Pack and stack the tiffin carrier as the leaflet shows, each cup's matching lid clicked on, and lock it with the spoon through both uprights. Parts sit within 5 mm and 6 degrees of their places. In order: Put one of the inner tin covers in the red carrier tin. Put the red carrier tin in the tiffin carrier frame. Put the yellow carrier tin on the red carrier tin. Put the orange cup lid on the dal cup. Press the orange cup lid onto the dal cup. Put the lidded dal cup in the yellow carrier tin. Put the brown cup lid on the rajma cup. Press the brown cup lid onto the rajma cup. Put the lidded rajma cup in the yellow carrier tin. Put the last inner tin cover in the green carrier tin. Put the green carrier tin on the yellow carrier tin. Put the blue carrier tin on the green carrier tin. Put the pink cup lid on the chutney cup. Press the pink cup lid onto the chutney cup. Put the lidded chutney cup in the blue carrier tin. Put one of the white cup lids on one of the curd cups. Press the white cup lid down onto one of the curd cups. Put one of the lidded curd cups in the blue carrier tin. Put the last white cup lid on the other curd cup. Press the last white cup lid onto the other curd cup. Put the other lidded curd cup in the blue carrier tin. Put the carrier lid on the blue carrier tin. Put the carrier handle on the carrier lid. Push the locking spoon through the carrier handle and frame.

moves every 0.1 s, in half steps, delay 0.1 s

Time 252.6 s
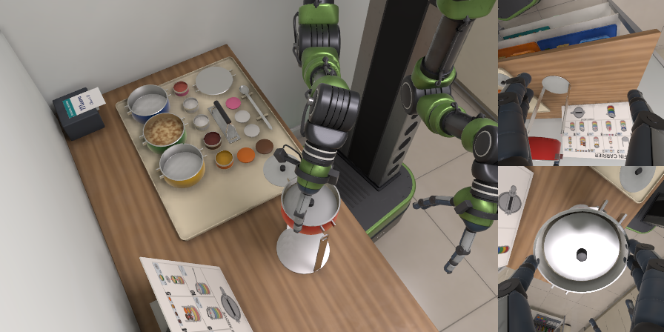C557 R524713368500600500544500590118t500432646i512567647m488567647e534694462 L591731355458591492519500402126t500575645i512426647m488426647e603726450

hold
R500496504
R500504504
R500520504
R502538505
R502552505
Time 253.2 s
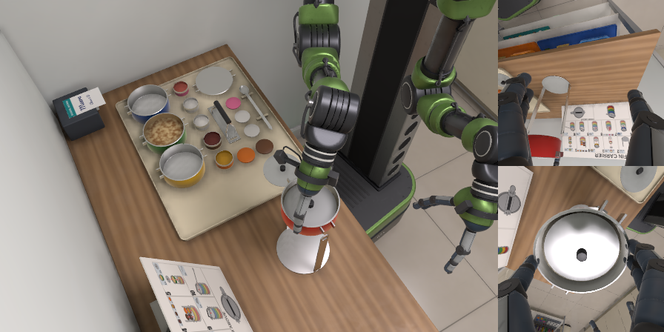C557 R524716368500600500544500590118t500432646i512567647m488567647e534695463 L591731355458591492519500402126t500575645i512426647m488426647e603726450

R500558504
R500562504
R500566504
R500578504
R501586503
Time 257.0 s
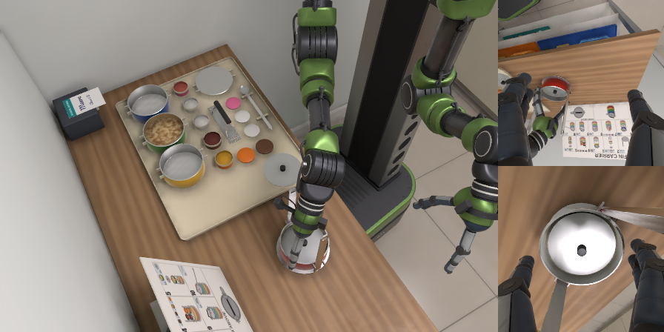C557 R524763368500600500544500590126t500424645i512574646m488574647e534703471 L591731355458591492519500402126t500575645i512426647m488426647e603726450

R495368511500510500500
R488370514500514500500
R482378522500518500500
R472394528502524501500
R466412536502528501500
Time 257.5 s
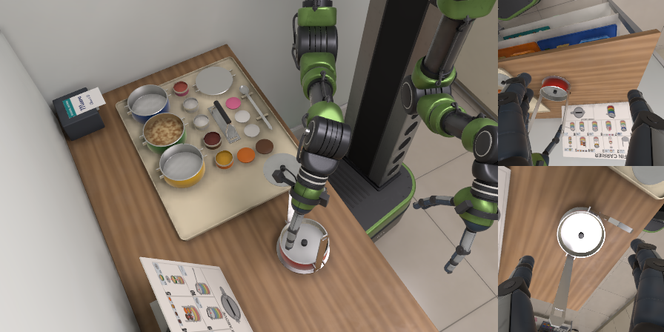C557 R522736370500600499552501586126t500425645i512574647m488574647e533702469 L591731355458591492519500402126t500575645i512426647m488426647e603726450

R455438544502534501500
R447464551500538500500
R437492557500540500500
R431514564503542499500
R425532567503544499500
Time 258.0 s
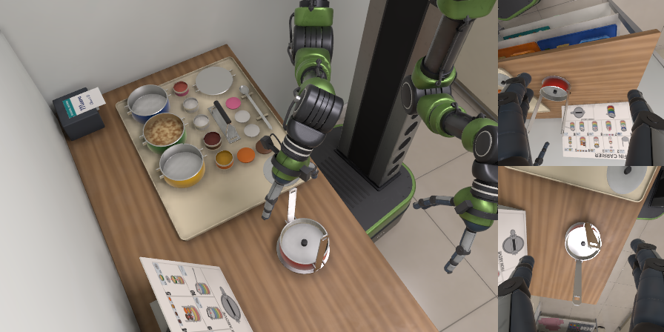C557 R512723379500600499572501570126t500424645i512574647m488574647e531703471 L591731355458591492519500402126t500575645i512426647m488426647e603726450

R422544568502546501500
R420554569500546500500
R418560568500546500500
R413562568502546501500
R409560568502546501500
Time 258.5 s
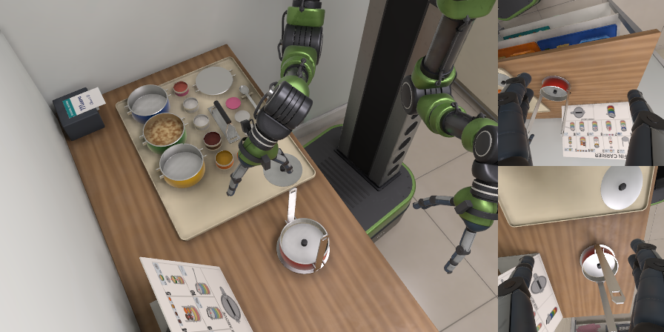C557 R495733394501600499591500542126t500424645i512574647m488574647e526710480 L591731355458591492519500402126t500575645i512426647m488426647e603726450

R407558567501546503500
R404556568499544502500
R403550567500544500500
R400544568500546500500
R399536565500546500500
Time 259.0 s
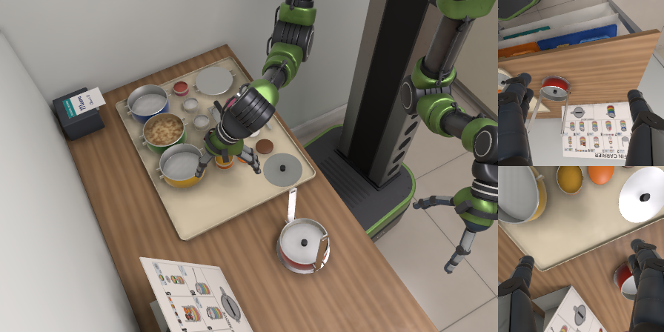C557 R472747410501600500600499505126t500424645i512574647m488574647e518714490 L591731355458591492519500402126t500575645i512426647m488426647e603726450

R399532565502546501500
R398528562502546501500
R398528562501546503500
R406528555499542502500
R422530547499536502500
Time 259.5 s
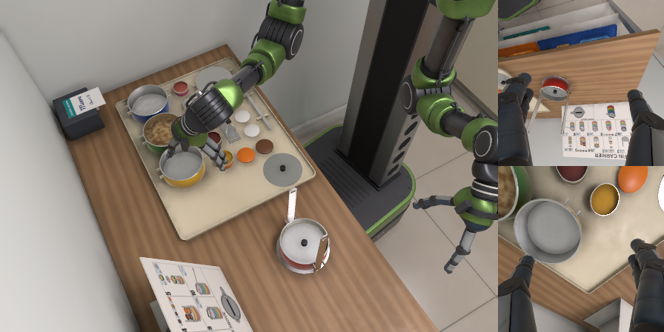C557 R453754422501600500596499473126t500424645i512574647m488574647e512713491 L591731355458591492519500402126t500575645i512426647m488426647e603726450

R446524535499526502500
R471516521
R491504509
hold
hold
